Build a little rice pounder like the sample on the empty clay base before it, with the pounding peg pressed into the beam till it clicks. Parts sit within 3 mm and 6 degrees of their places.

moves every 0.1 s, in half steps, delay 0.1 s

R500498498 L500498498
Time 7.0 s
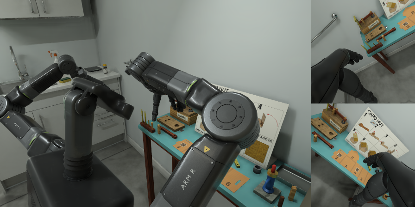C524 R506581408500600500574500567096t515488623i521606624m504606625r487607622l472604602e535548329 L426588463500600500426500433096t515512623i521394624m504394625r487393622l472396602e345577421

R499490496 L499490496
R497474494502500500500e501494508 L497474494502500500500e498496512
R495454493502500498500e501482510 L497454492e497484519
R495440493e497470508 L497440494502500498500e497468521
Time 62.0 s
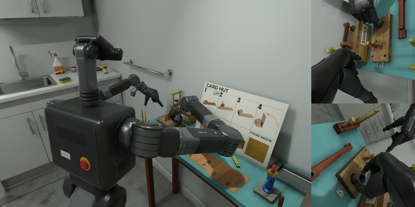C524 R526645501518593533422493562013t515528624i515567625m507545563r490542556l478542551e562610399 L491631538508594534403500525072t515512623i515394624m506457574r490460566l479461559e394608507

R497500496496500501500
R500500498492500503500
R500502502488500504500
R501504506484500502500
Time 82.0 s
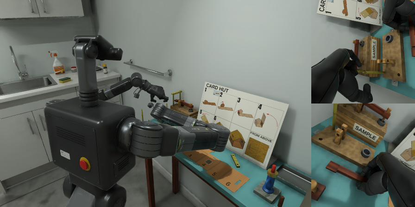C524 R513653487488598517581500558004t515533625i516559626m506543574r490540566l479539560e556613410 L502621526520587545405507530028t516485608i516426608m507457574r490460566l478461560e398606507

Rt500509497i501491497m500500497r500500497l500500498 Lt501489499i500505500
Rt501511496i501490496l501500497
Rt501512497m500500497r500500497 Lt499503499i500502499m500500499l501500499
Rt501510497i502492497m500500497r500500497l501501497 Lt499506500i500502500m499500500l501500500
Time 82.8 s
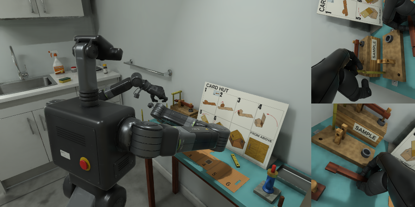C524 R513653487488598517581500558003t515533625i516558626m507544568r490540560l479540554e556613410 L502621526520587545405507530014t517474606i517434608m506457574r490460566l479461560e398606507

Rt501505499 Lt500498499i501504499m500500499r500500499l500500499
Lt500498500i500500501m500499500r500500501l500499500
Lt500498500i500502499m500500499r500500499l500500499
Lt500499501i499499501m500500501r500500501l500500501
L498498498i500499500
R498494498 L491498495504496501500
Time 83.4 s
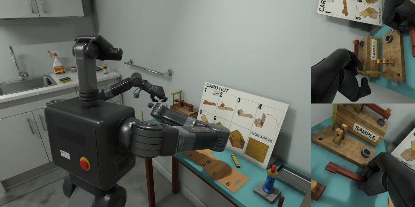C524 R513653487488598517581500558003t515533625i516558626m507544567r490541559l479541554e556613410 L502621526520587545405507530010t517471606i518436608m506457574r490460566l478461560e398606507

R498484500 L480498491508490501500
R499462510500502498500 L464498485517480504500
R501440520 L446500477523472505500
R499424535497500496500 L431504467529462508500
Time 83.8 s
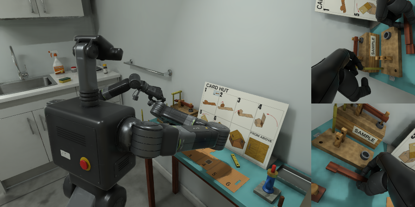C524 R513648488489598517582499558003t515533625i516558626m507544567r490541559l479541554e556611411 L497621525514583553402503521010t517471607i518435608m506457575r490460566l478461560e395607507

R498420545495500497500e485450549 L428506460533456507500
R504426554493500497500 L438512448538452509500
R512438559493500497500 L453520438540450509500
R523460559495500495500 L476530433540450509500
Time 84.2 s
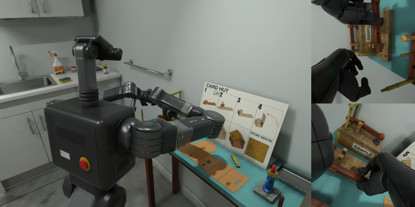C524 R513634497490599514581500558003t515533625i516558626m507544567r490541559l479541554e553603420 L483623518492569572400497492011t517471607i518435608m506457575r490460566l478461560e392608507

R529474559495500495500 L492536432538454509500
R522490543i501494498r500500501 L503532447529464506500
R514498524t501507498i501493498r500501500 L505524467517478504500e560508483
R506504513t501508498i501492498m500500499r500501499l500500499 L505520479511486505500e542484494
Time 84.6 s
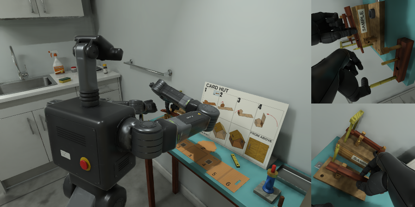C524 R518630508493599510581500558003t515533625i516558626m507544567r490541560l479541554e549598427 L481628507469552580407498464011t517471607i518435608m506457575r490460566l478461560e408613503

R506504511500500498500t501505499i501495499 L511518476508492503500e547438505
R506506511l501500500 L513520476508492503500e564364513
R506506511i501495498m500500501r500500501l501500501 L503518490508488503500e563350505
R505508509 L498518498506488501500e550400493
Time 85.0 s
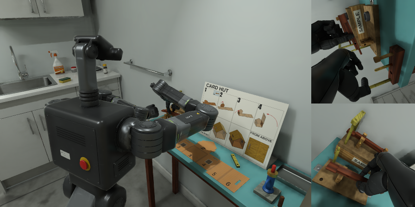C524 R519632510494599510581500558003t516533625i516558626m507544567r490542559l479541554e548598427 L483633503463546581409499459011t517471607i518435608m506457575r490460566l478461560e418602504

R503508506 L497516496502492500500e527468490
hold
L498500498500498500500
hold
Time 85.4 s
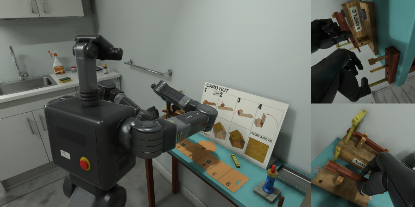C524 R520633511493599510581500558003t516533625i516558625m507544568r490542560l479541554e547599428 L482635503459544580411500454011t517471607i518435608m506457575r490460566l478461560e425589503

hold
R500498498500500502500 L500502498
R500500498 L500510500
R498504498499498504500 L500518500
R498506498501498504500 L498524500
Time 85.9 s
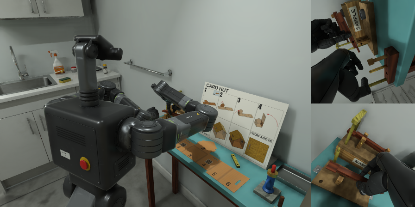C524 R520633511493599510581500558003t516533625i516558625m507544568r490542560l479541554e548599427 L482636503458544580411500454011t517471607i518435608m506457575r490460566l478461560e425590503

R498508498 L498522500
R500510498 L498516500
R500514498
R500520498
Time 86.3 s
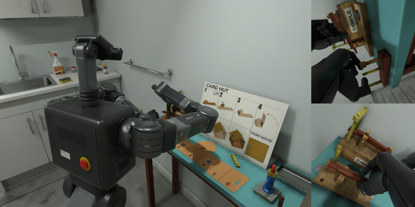C524 R520635511491599510581502559003t516533625i516558625m507544568r490542560l479541554e548600427 L482641503458544580411500454011t517471607i518435608m506457575r490460566l478461560e426592502

R498528498 L500498498
R498532500
R498532500
R498530498e500510498
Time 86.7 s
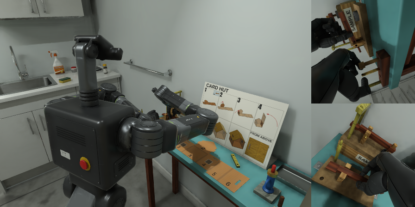C524 R520641511491599510581502559003t516533625i516558625m507544568r490542560l479541554e548603426 L482641503458544580411500454011t517471607i518435608m506457575r490460566l478461560e426593502

R498522498
R500510498
R500504498
hold
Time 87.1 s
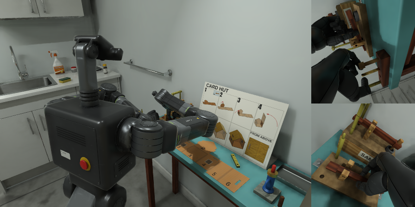C524 R520646511491599510581502559003t516533625i516558625m507544568r490542560l479541554e548605426 L483641503458544580411500454011t517471607i518435608m506457575r490460566l478461560e426593502

hold
Rt500504498i500497499 Lt500497500i500503500
Rt500501500i500499500 Lt500495500i500505500
Rt500499500i500501500 Li500505500
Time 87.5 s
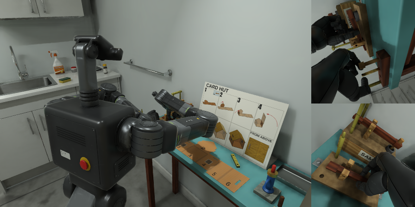C524 R520646511491599510581502559003t516533625i516558625m507544568r490542560l479541554e548605426 L482641503458544580411500454008t517470607i518436608m506457575r490460566l478461560e426593502

Rt500499500i500501500 Li501505500
Rt500498500i500502500 Li501505500
Rt500497500i500503500 Lt501498500i501505500
Rt500495500i499506500m500500501r500500501l500500501 Lt500497500i500505500
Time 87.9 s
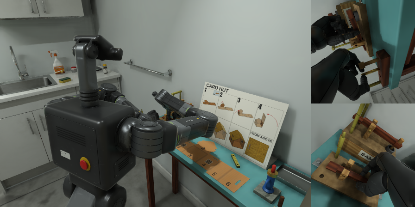C524 R520646511491599510581502559006t515531625i516560626m507544568r490542560l479541554e548605426 L482641503458544580411500454001t517466607i519443608m506457574r490460566l478461560e426593502

Rt500491500i499511500m500499503r500500502 Lt500497500i500505500
Rm500499504l500500502 Lt500497500
Rr500500502 Lt500500498i500502498m500500499r500500499l501500499
Rm500500502r500500502l500500502 Lt501497497i501504497m500500497r500500497l501500497
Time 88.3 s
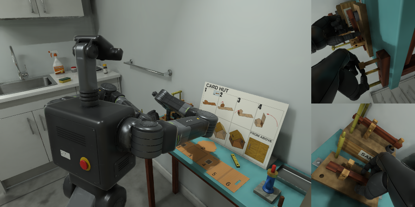C524 R520646511491599510581502559020t515522625i515571626m507543571r490542562l478541556e548605426 L482641503458544580411500454000t517464607i519446609m506457574r490460566l478461560e426593502

Rm499500502r500500502 Li501504497
Rr500500502 Lt501495498i501504498m500500497r500500497l501500497
Rm500501502l500499501 Lm500500497r500500497l501500497
Rr500499501 Lm500500497r500500497
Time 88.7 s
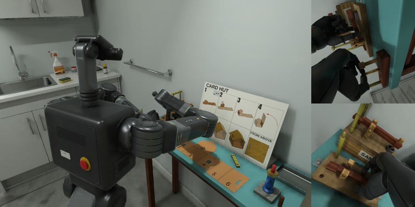C524 R520646511491599510581502559021t515521625i515572626m506543573r490542564l478541558e548605426 L482641503458544580411500454000t518464606i519447608m506457571r490460563l479461557e426593502

R499496496503500504500r500499501 L498492498i501504498m500500497r500500497l500500498
R503496493507500507500l501500501 L498484498500500498500m500500497r500500497l500500498
R508498487516500512500r500499501 L500470500499498494500
R511500480527500516500l501500501 L500460500497494490500m500500497r500499498l500499498
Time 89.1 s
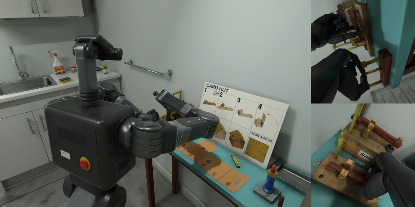C524 R520646511488598513581502559022t515521625i515572626m507544574r490541565l479540559e549606424 L482639503459544580411500454000t518464606i520447608m506457567r490460559l479461554e425592503

R518500473536500523500l500499501 L503454504491484479500e496478503
R520500469543500530500 L505454505486476470500e498464502
R524498466545500532500 L509454507482468460500i500505497m500499498r500499499l500499499e502456500
R521500465547500534500 L509454507482466456500e500458500
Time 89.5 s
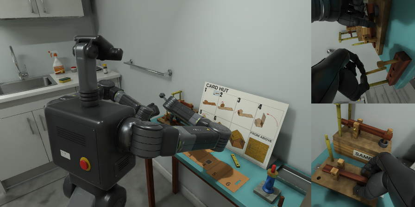C524 R523646507472589536581501559022t515521625i515572626m507544574r490540566l478539560e557612410 L483631504458556571418510444000t518464606i520447608m507456564r490459558l479460552e424588503

R522500467547502534500 L507456505481464454500e496462501
R520504469545500532500 L505462503481464454500t500495498r499499499l500499499e494468501
R516500473540500527500 L505468503481464454500e492476501
R513502476531500522500 L505476503481466454500e488488504
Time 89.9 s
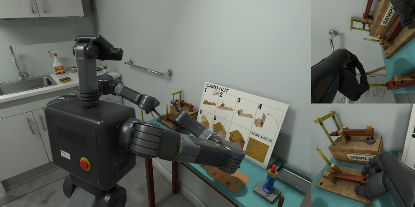C524 R527645502455566560581501559022t515521625i515572626m507544574r490540566l478539560e561620389 L485625504463576553440524424000t518464606i519448608m507456563r490458556l478458551e424580503

R508500483523500517500 L505486503481466454500e487498506
R505500489516500510500 L502496502479464454500e485492506
L502508502479464454500e485498506
L502514502481464452500e485514506
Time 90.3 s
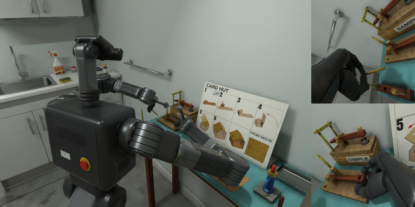C524 R529645499449552569581500559022t515521625i515572626m507544574r490540566l478539560e561624378 L487623504479591534468527409000t518464606i519448608m507456563r490458556l478458551e422578504

L502526502481466454500e481540509
L503532506481464454500e475552512
L503536508479464452500e475556510
L503538508481464452500
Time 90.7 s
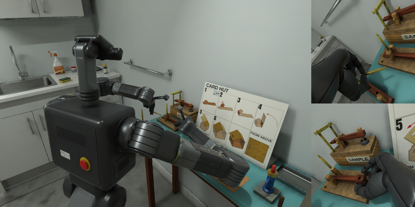C524 R529645499449552569581500559022t515521625i515572626m507544574r490540566l478539560e561624378 L489629504502598520499520402000t518464606i519448608m507456563r490458556l478458551e418584506

L503536506481466454500
L501538504481466454500
R498498498 L501538506481466454500
L501538506481464454500e467556497
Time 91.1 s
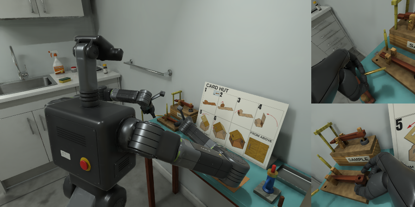C524 R529645499449552569581500559022t515521625i515572626m507544574r490540566l478539560e561624378 L491637505530595511525503403000t518464606i519448608m507456563r490458556l478458551e412596507

L503538504479464454500e469556494
L505536503481466454500e469554492
L507536507484470460500
L511528508487476465500
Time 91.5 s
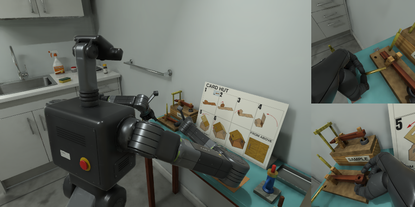C524 R529645499449552569581500559022t515521625i515572626m507544574r490540566l478539560e561624378 L493644506555583509545480413000t518464606i519448608m507456563r490458556l478458551e406607506

L511518508491484477500
L509508505494490487500
L505502503
hold
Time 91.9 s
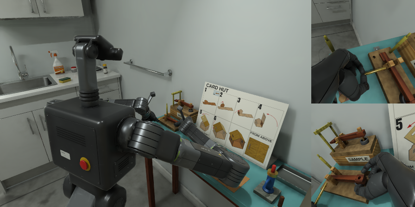C524 R529645499449552569581500559022t515521625i515572626m507544574r490540566l478539560e561624378 L496647508565575511550468420000t518464606i519448608m507456563r490458556l478458551e404613504

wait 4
R498498500
hold
hold
R496496501t500507500i500494500
hold
Rt500506500i500494500
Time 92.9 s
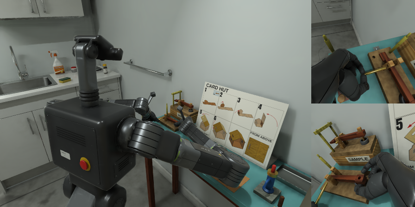C524 R529645499449552569581500559020t515523625i515571626m507544574r490540566l478539560e561624378 L496647508565575511550468420000t518464606i519448608m507456563r490458556l478458551e404613504

Rt499506500i500494500
Rt499505500i500494500
Rt500506500i501493500
Rt501503499i501496499
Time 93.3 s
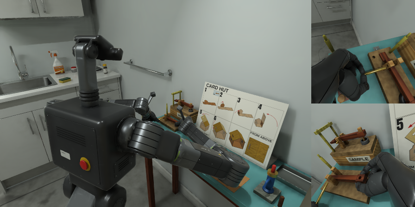C524 R529645499449552569581500559008t515530625i515563626m507544574r490540566l478539560e561624378 L496647508565575511550468420000t518464606i519448608m507456563r490458556l478458551e404613504

Rt501508497i501492497m500500498r500501498l501501498
Rt501510496i501490496m500500497r500500497
Ri501491497m500500497r500500497l501500497
R498496498m500500497r500500497l500500497
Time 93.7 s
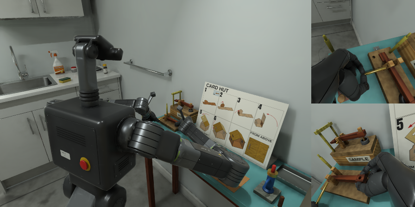C524 R529645499449552569581500559007t515531624i515561625m507544573r490540565l479540558e561624378 L496647508565575511550468420000t518464606i519448608m507456563r490458556l478458551e404613504

R498492500496500499500m500500497r500500497 L498498500498496498500
R496484503491500495500t500509498m500500497r500500497l500500498 L500496502495494497500
R493476507486502490500m500500497r500500497l501501498 L505496505492492497500
R489468510482502484500 L505496505493492497500
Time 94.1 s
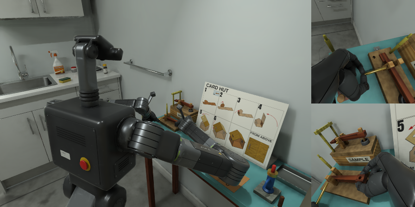C524 R529644499450554568581501559007t515531624i515561625m507544569r490540561l479540555e561623379 L496647508565575511552467421000t518464606i519448608m507456563r490458556l478458551e404614504

R488460512475500481500t501510498m500500497r500501497l500501498 L505498505
R488454514471500480500 L503500504
R486454514469500478500m500500497l500500498e504448572 L500502502
R486458514471500478500e498450573 L500500500498500502500
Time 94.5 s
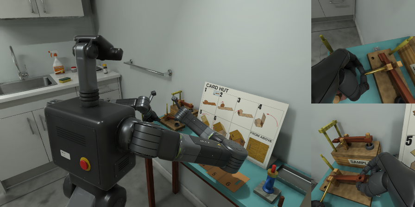C524 R527638501457569559581501558007t515531625i515561625m507544566r490541558l479541553e563617389 L498647510566574511554464424000t518464606i519448608m507456563r490458556l478458551e406614503

R486464512475500481500m500501498r499501499l500501499e495456563 L500498500497500505500
R489472510482500486500 L502492500495500509500
R493480507489500492500 L500490500492500513500
R496488503493500495500r500502499 L502486502488500516500
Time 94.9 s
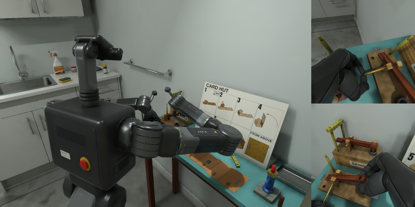C524 R525632503467583546581500558007t515531625i515561625m507545563r490541557l478542551e562608401 L498648510564576510555464425000t518464606i519448608m507456563r490458556l478458551e407614503

L503484504488500516500
L504486501490500514500
L502488500493500509500
L500492498495500505500e508486503
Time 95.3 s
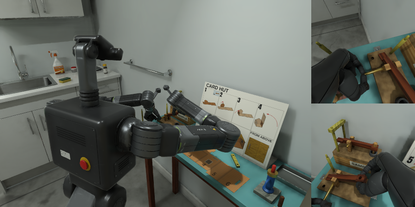C524 R525631504469585543581500558007t515531625i515561625m507545563r490543556l478542551e562607403 L498646510555583504559464428000t518464606i519448608m507456563r490458556l478458551e412610503

L498496500498500502500
hold
R498496500
hold
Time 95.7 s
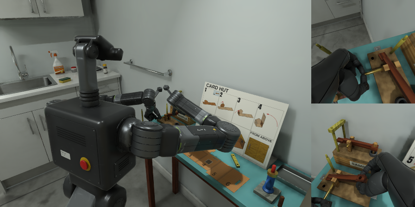C524 R525631504469585543581500558007t515531625i515561625m507545563r490543556l478542551e562607403 L499645510553585502560464428000t518464606i519448608m507456563r490458556l478458551e413609504

hold
L498496498493500497500
R498500498 L498496498489500493500
L498496500489500492500
R498500500502498500500 L500498500491500493500
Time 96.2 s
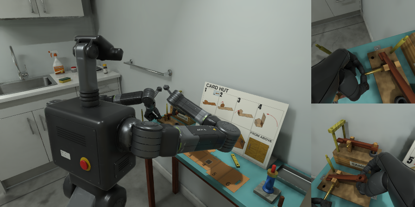C524 R525631504469585543581500558007t515531625i515561625m507545563r490543556l478542551e562607403 L499645510555584499559461430000t518464606i519448608m507456563r490458556l478458551e412609504

R498498500 L500498500
L502498502496500499500
R498498498 L503498504
L503498504
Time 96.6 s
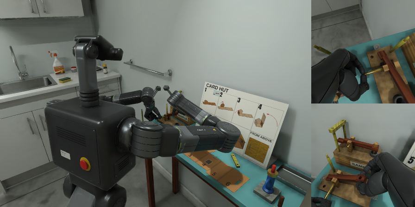C524 R525631504468584544581500559007t515531625i515561625m507545563r490543556l478542551e562607403 L499645510557582495558456432000t518464606i519448608m507456563r490458556l478458551e411610504

R498498498 L502498502
R499496496 L502498500500500498500
hold
R498494498 L498498500
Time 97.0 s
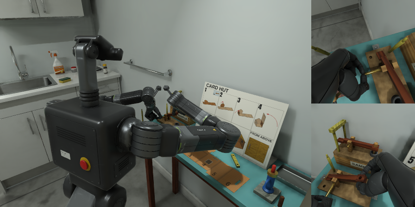C524 R525631504468584544581500559007t515531625i515561625m507545563r490543556l478542551e562607403 L500645511558582495558455432000t518464606i519448608m507456563r490458556l478458551e411610504

R496496503 L498496500
R494498503 L500496502
R496502503
R498502498 L500498500
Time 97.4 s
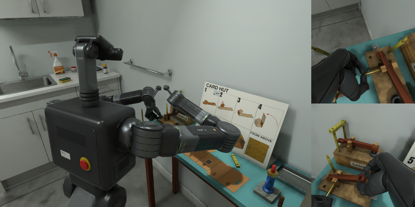C524 R525631504468584544581500559007t515531625i515561625m507545563r490543556l478542551e562607403 L500645511558581495557455432000t517464606i519448608m507456563r490458556l478458551e411610504

L500498500498500498500
R499498496 L502498500
hold
L502498502
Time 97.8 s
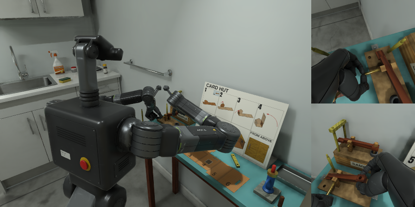C524 R525631504468584544581500559007t515531625i515561625m507545563r490543556l478542551e562608403 L501645511558581494557454432000t518464606i519447608m507456563r490458556l478458551e411610504

R498496498 L503498504
L505498505498500498500
L505498503
L504498501498500498500
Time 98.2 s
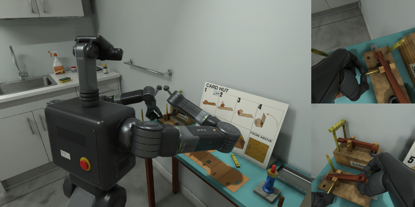C524 R525631504468584544581500559007t515531625i515561625m507545563r490543556l478542551e562607403 L502645512559581494557453433000t517464606i519447608m507456563r490458556l478458551e412610504

Rt502510497i501492498
hold
hold
L498498500500502500500
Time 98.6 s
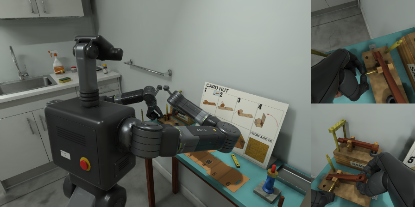C524 R525631504468584544581500559007t516532624i515562626m507545563r490543556l478542551e562607403 L502645512559580493557452433000t518464606i519447608m507456563r490458556l478458551e412610504

R498498498500502500500
hold
L498496500
L498496500500502500500
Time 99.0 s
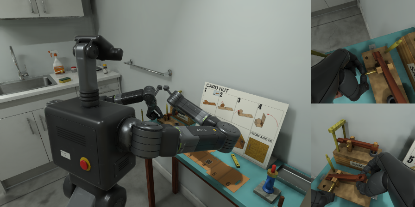C524 R525631504469584544581500558007t516532624i515562626m507545563r490543556l478542551e562608403 L502645513559580492556452433000t517464606i519447608m507456563r490458556l478458551e412610504

Rt500508498i501490497 L500496500
L500498500
L502498502
R500498498 L502498500498500498500
